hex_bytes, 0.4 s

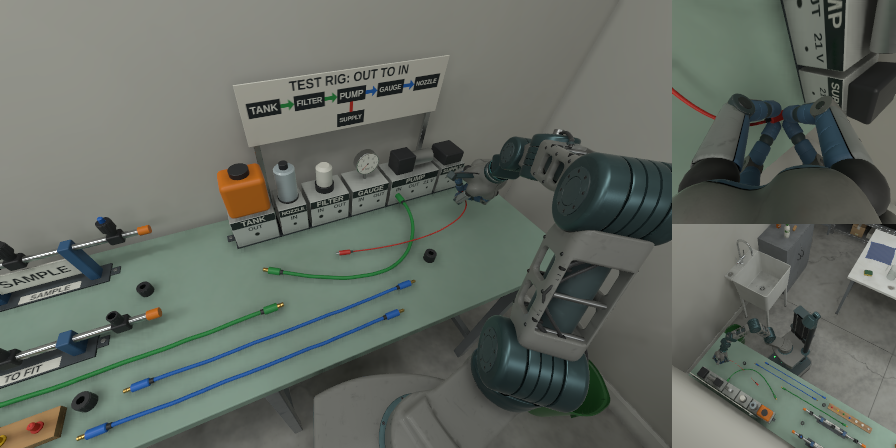R 384 547 645, -3 83 55, 70 -37 61, 10, tips 0 -18 157, 11 0 153, 0 10 153, -19 0 157. Base. Head -4 47. Camera 636, 0 73 68, 100 0 0

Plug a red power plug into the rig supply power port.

81D9869038FB9A34C1FFF800800800800800800800800800800800800800800800800800
